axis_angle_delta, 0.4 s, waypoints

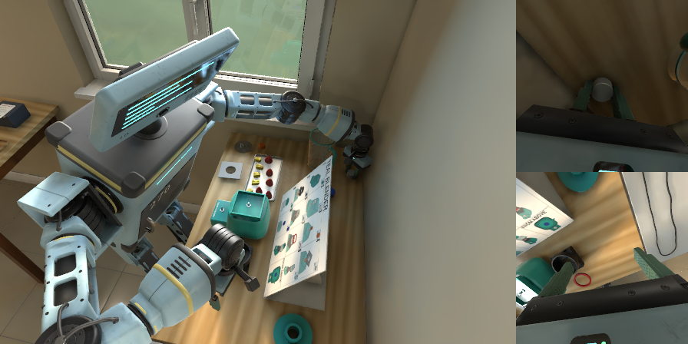R 400 -166 197, 0 0 -100, 0 -100 0, 110. L 580 557 15, 0 0 -100, -85 52 -1, 35. Base. Camera 612 -439 1005, -29 61 -74, 90 44 1

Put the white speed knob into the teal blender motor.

right position: -0.1 0.0 0.0
left position: 0.0 0.0 3.0; rotation: 0.24 0.04 0.97 0.9; gripper: 2.1
base: -0.1 0.0 0.0
